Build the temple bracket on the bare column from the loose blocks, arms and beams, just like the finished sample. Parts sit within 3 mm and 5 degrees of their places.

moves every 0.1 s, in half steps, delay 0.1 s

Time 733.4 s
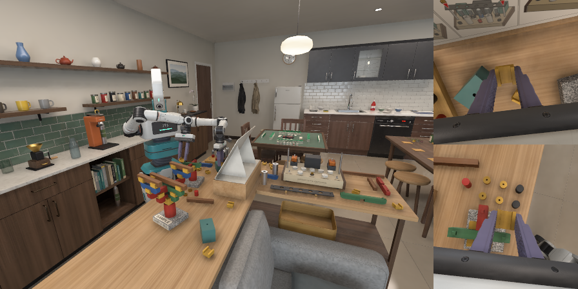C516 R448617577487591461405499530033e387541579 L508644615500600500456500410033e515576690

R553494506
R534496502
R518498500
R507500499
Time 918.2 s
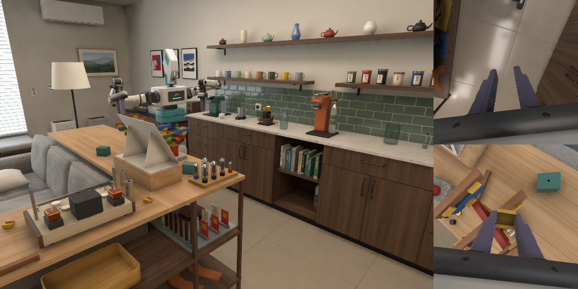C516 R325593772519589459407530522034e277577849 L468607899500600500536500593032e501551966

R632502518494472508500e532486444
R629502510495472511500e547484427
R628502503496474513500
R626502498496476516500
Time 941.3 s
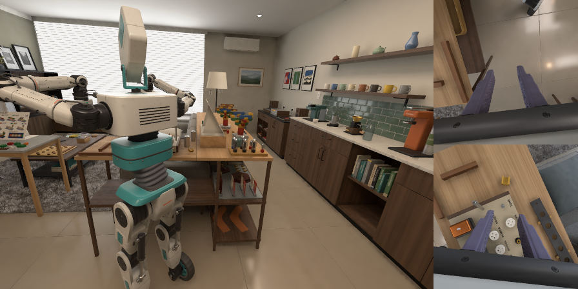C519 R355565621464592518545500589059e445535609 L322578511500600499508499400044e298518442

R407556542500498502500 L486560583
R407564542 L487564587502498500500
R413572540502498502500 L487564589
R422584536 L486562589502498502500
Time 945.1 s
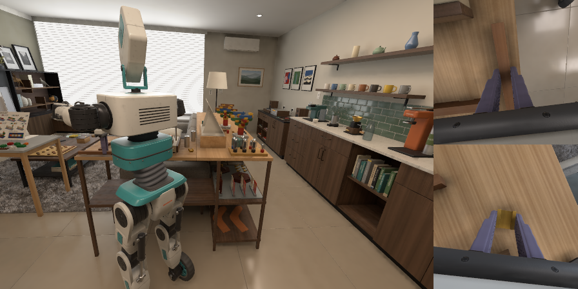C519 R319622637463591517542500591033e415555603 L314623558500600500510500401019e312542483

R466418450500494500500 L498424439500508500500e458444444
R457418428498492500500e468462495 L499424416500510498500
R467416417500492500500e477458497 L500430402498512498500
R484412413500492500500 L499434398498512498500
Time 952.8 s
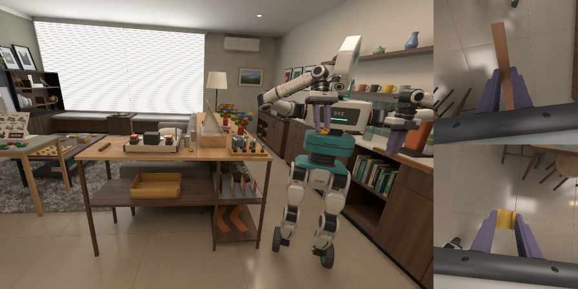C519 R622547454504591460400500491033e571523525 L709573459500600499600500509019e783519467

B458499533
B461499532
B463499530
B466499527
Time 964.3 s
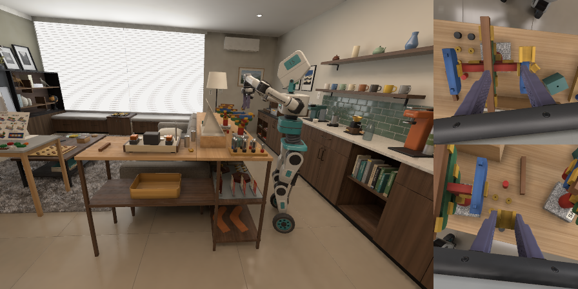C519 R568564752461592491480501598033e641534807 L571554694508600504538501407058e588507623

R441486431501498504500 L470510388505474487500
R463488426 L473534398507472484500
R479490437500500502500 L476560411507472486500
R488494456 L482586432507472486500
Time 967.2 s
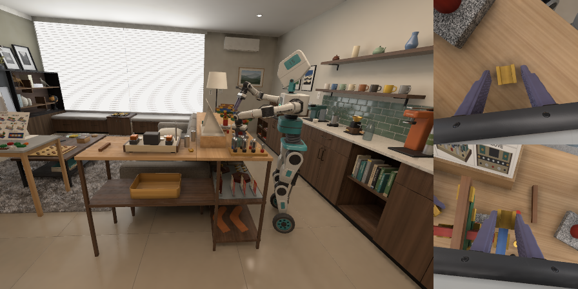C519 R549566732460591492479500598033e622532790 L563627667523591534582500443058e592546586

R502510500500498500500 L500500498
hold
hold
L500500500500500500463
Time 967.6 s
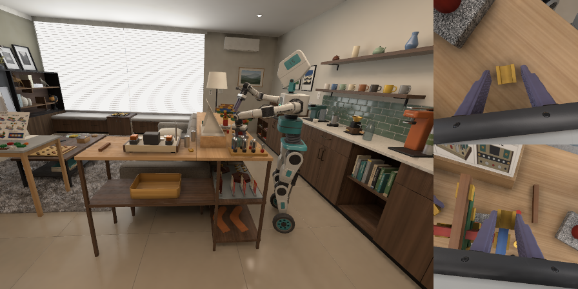C519 R549568732460591491478500598033e623533790 L563627666523591534582500443058e592546586

hold
hold
hold
hold
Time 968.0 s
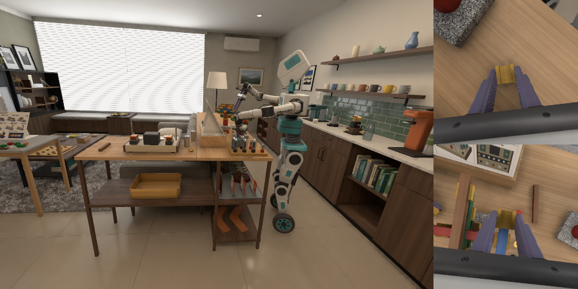C519 R549568732460591491478500598033e623533790 L563627666523591534582500443033e592546586

hold
hold
hold
R500500500500500500513
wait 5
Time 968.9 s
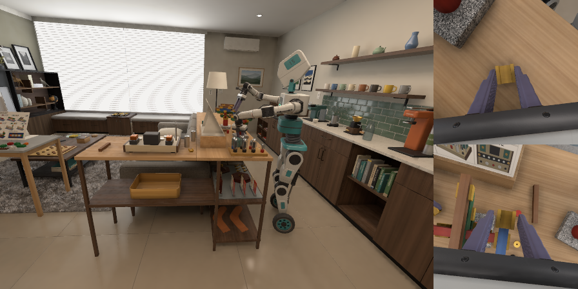C519 R549568732460591491478500598046e623533790 L563627666523591534582500443033e592546586

R502492500 L500494500
R502480500 L500480500
R505460503500502498500 L498458500499490504500
R516442509499504496500 L494436501499474513500
R544448521501510494500 L490416502501456522500
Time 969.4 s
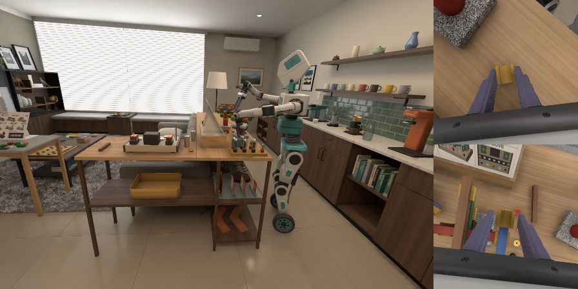C519 R550563732461592491479500598046e622531789 L563622666521592534584501446033e592544584

R581476541504516489500 L486398501505438530500
R603504548503520485500e550480550 L484390502511426530500
R611520546502524481500e561470554 L484392504516422525500e538460461
R615530529501526479500e555474543 L486398501519422520500
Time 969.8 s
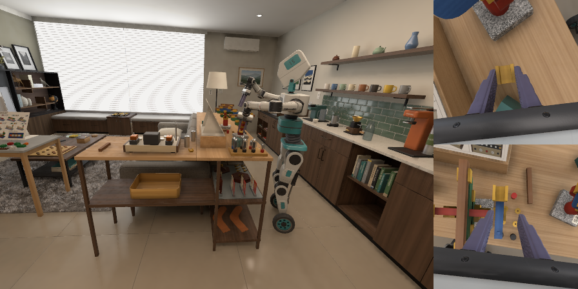C519 R568558741468595497492500600046e633524799 L559598667479590539597524496033e603532571

R618532506499526478500e544476529 L487404499522424514500
R619532483499526478500e530474516 L489406498524424507500
R614532462499526478500e508480500 L492408500525424502500
R603540450497524478500e491490490 L497410505526422498500
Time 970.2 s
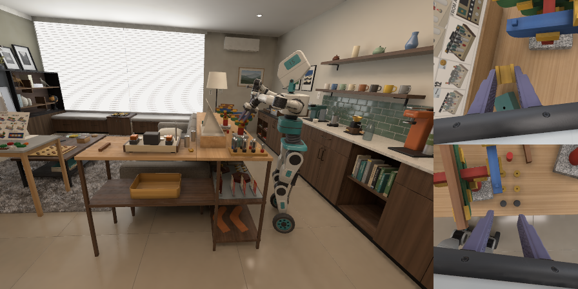C519 R594564741482598502512500599046e639519803 L557575666450580532579528554033e603525572

R590554447495524479500 L502412510525422492500
R572566457496520482500 L510420526523422484500
R547570473495516487500 L523434548520422479500
R526562486495510489500 L533460564515426476500e465428633
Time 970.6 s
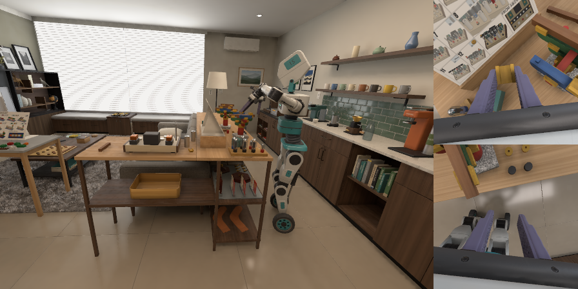C519 R611575731494600502527500596046e637520801 L558559669442580516542512590033e597514584

R511546493496506493500 L538494575513432475500e475448633
R503528495 L534520566509444477500
R502512498500502498500 L524534544506458480500
L516532523503474487500
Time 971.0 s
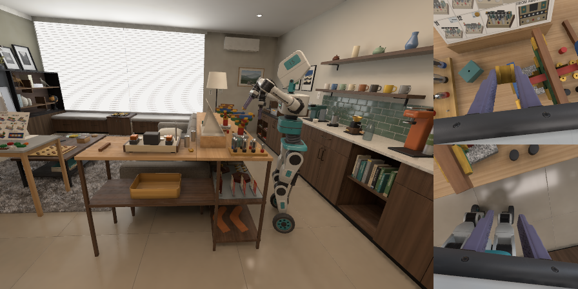C519 R614585729500600500532500595046e635525801 L565555684454589496493501600033e591503612

L507524511503486495500
L503514503502494500500
hold
hold
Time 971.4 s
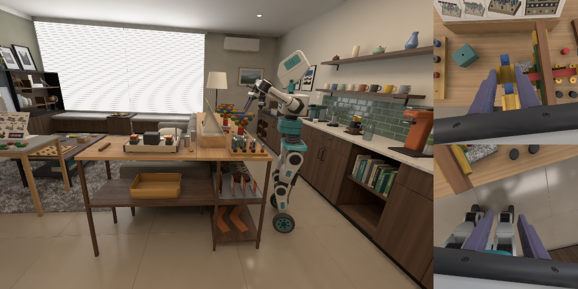C519 R615585729500600500533500594046e635525801 L568561687460591491479500598033e589505618

hold
L483504496
L465510492
L463512492
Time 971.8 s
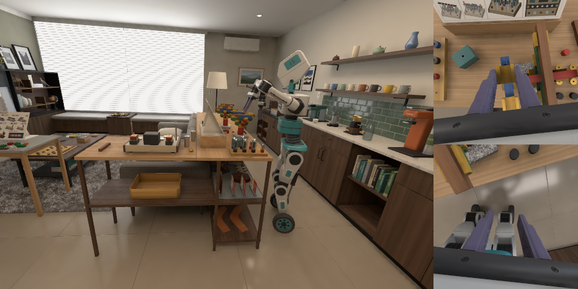C519 R615585729500600500533500594046e635525801 L564562687461591492479500598033e589506617

L470512495
L481508496
L489508498
L496508499
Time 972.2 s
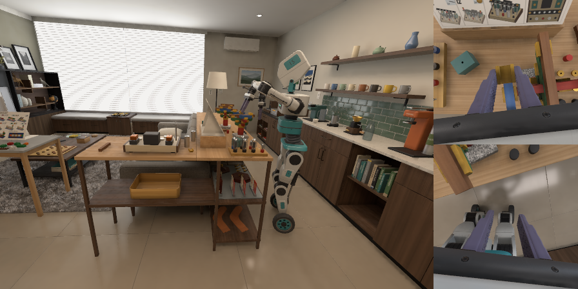C519 R615585729500600500533500594046e635525801 L559564686460591492479500598033e588508616

L498508498
L500508500
L502510500
L502512500
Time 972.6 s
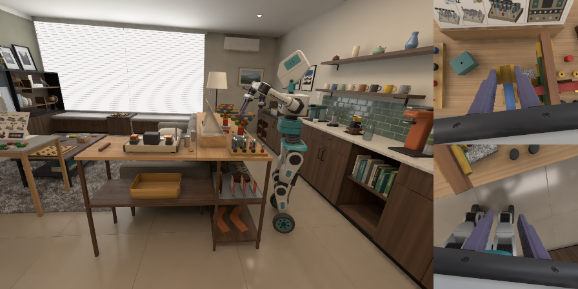C519 R615585729500600500533500594046e635525801 L559566685460591492479500598033e588509616

L502510502
hold
hold
hold
L500500500500500500513
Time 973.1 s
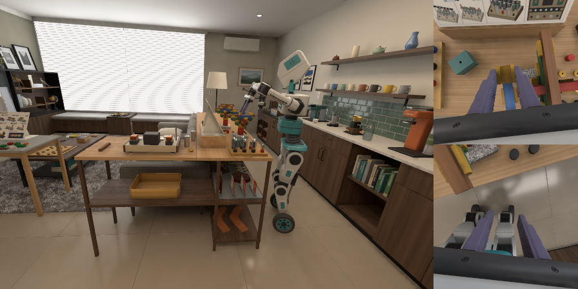C519 R615585729500600500533500594046e635525801 L559567686460591492479500598033e588509616

hold
hold
hold
hold
hold
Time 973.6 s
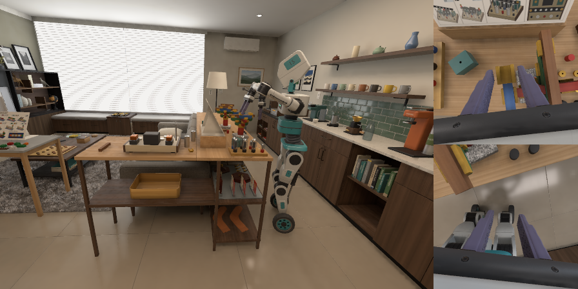C519 R615585729500600500533500594046e635525801 L559567686460591492479500598046e587509616

L500492500
L500478500
L499458494500500498500
L496436482501500494500
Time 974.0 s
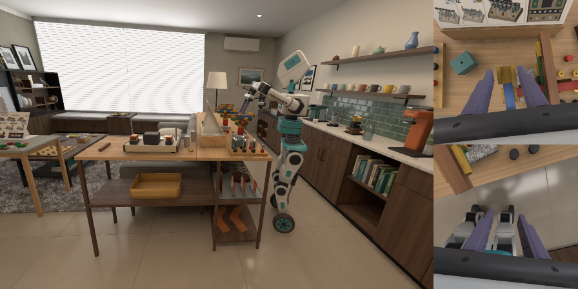C519 R615585729500600500533500594046e635525801 L559562685461592492479500598046e588507616

L490440455503500485500
L477462417506500474500
L470500396507500468500e516510416
L473540399506500464500e515522423
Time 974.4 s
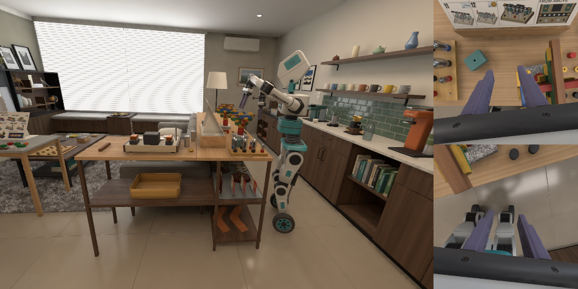C519 R614585729500600500533500594046e635525801 L555555669478597495479500598046e591507603

L484562428507500468500
L493574461505500476500
L498566482503500485500
L501548494502500489500
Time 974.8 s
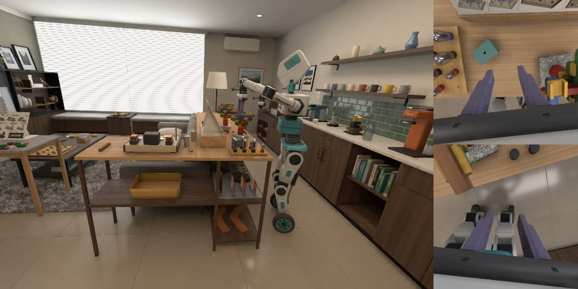C519 R614585729500600500533500594046e635525801 L553569658497600500479500598046e591516594

L502528500
L500512500500500498500
hold
hold
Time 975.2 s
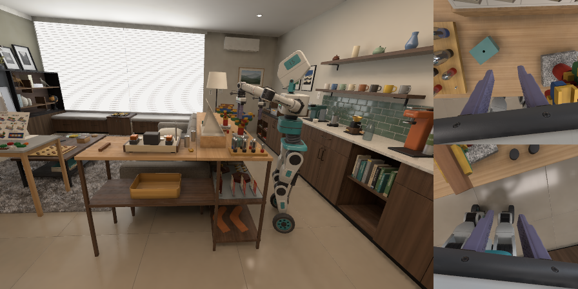C519 R615585729500600500533500594046e635525801 L553573658500600500479500598046e590518594

hold
B496500504
B486500516
R502498500 B473499533
R503496497 L505496495 B460498548
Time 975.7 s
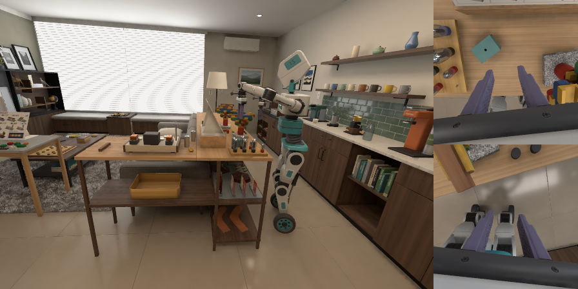C519 R616586726501600500530500595046e635525797 L557573653501600500476500597046e601518589

B451498559
B447497564
L502498500 B448497564
R500500500 B453497558
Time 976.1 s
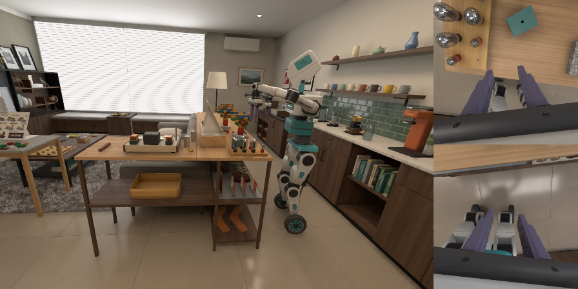C519 R629585712501600500514500599046e635525787 L582573630500600500461500592046e632518575

B461498548
B472499534
R497502503 L497502503 B486499518
B502500510
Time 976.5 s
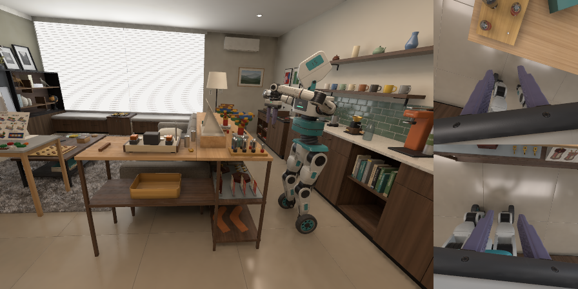C519 R644585701500600500498500600046e638525775 L611572612500600500447499585046e669518566

L493504504 B518500518
L493504497 B532501535
L497504495 B543502551
B549503559
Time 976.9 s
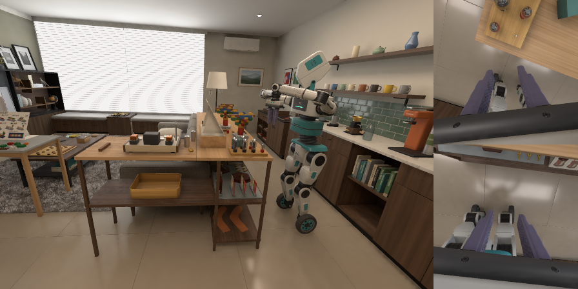C519 R636585695500600500493500600046e625525769 L608572606500600500442500582046e667518562

L500502498 B550503560
B545502555
B536502544
B523501528
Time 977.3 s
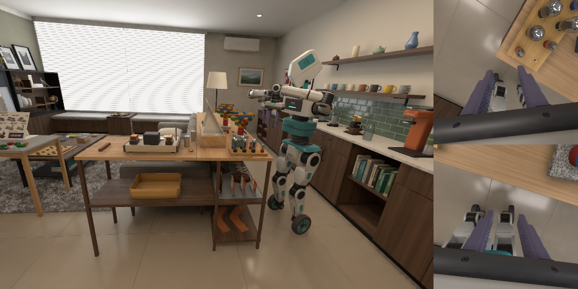C519 R611585671501600500473500596046e584525740 L601573578500600500427500568046e669518546

B508500511
L501496506
hold
L500500500
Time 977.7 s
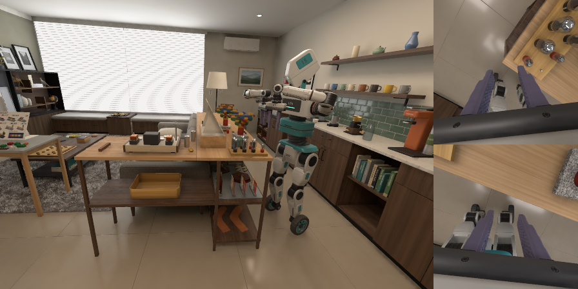C519 R608585667500600500470500595046e581525737 L601573574500600500425500566046e669518545

R498502498
hold
hold
R480500492500500500497
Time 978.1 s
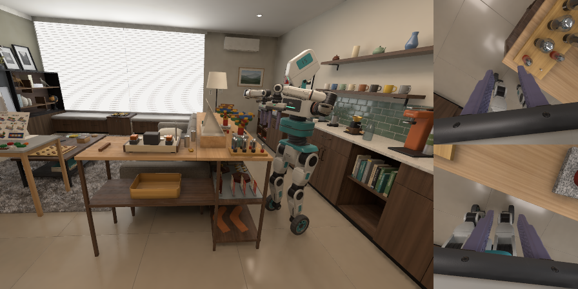C519 R608585667500600500470500595046e581525737 L601573573500600500425500566046e669518545

R457500481
R432500472
R411500463
R396500456
